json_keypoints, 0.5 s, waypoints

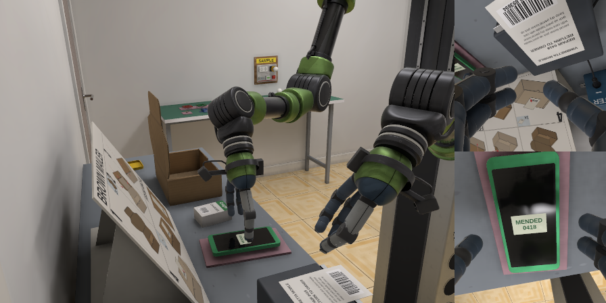R 549 117 996, 0 -1 -100, -13 -99 1, 88, tips 0 -53 145, 12 51 147, -12 51 147. L 510 360 1090, 42 -30 -86, 59 81 1, 23, tips 0 21 145, 12 -20 146, -12 -20 146. Base. Camera 794 738 1376, -31 -89 -32, -94 34 -4
{"right": {"points": [549.4, 118.1, 1116.0, 556.0, 170.0, 995.3, 541.7, 63.3, 996.7], "thumb": [0.0, -53.3, 145.4], "index": [11.5, 51.4, 147.1], "middle": [-11.5, 51.5, 147.1]}, "left": {"points": [459.2, 396.1, 1192.4, 522.6, 377.6, 1089.9, 496.9, 342.6, 1089.5], "thumb": [0.0, 20.6, 145.2], "index": [11.5, -19.9, 146.4], "middle": [-11.5, -19.9, 146.4]}, "base": [0.0, 0.0, 0.000]}

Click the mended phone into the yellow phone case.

{"right": {"points": [548.6, 116.9, 1077.5, 554.1, 156.6, 957.2, 543.2, 75.5, 957.8], "thumb": [0.0, -38.8, 145.5], "index": [11.5, 37.7, 146.7], "middle": [-11.5, 37.7, 146.7]}, "left": {"points": [459.5, 396.5, 1192.3, 522.8, 377.9, 1089.7, 497.1, 342.9, 1089.3], "thumb": [0.0, 20.7, 145.3], "index": [11.5, -20.4, 146.0], "middle": [-11.5, -20.4, 146.0]}, "base": [-0.1, -0.1, 0.000]}
